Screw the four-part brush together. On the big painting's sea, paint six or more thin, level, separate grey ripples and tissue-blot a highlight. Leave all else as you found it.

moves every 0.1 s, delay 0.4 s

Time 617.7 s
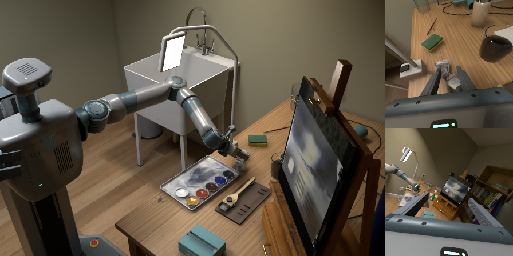C533 R396638426591507540540467414128e308712382 L561775609558568544561500421049e480703649

L471454479
L472456480
L479469486
L489483492
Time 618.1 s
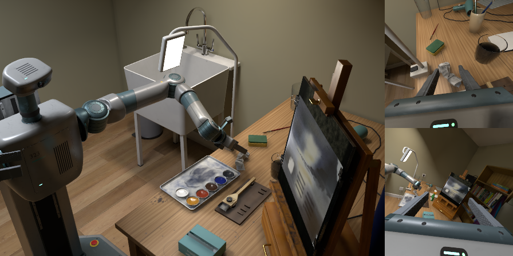C533 R396638426592507540540467414128e308712382 L555761605558568544561499420069e479701651

hold
hold
hold
hold
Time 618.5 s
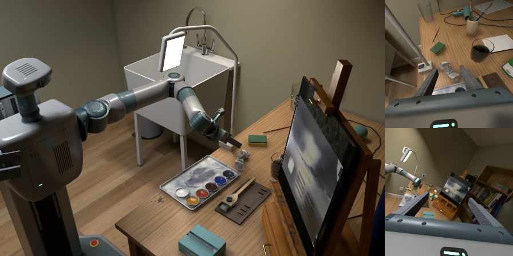C533 R396638426592507540540467414128e308712382 L547748599558568544560499420069e479700650

hold
hold
hold
hold
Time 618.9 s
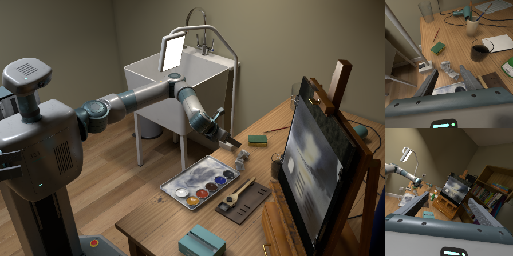C533 R396638426591507540540467414128e308712382 L547748599558568544561500421069e480700649

hold
hold
hold
hold
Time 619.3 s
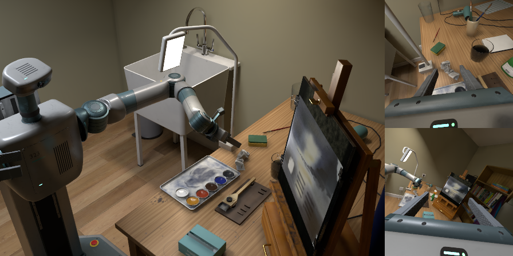C533 R396638426592507540540467414128e308712382 L547748599558568544561500421069e480700649

hold
hold
hold
hold
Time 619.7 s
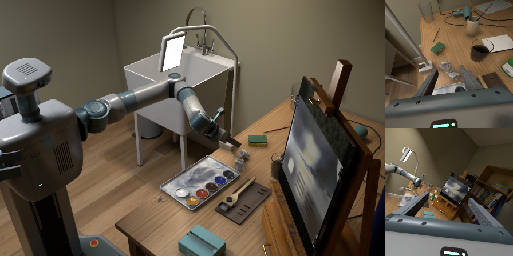C533 R396638426592507540540467414128e308712382 L547748599558568544561500421069e480700649

done
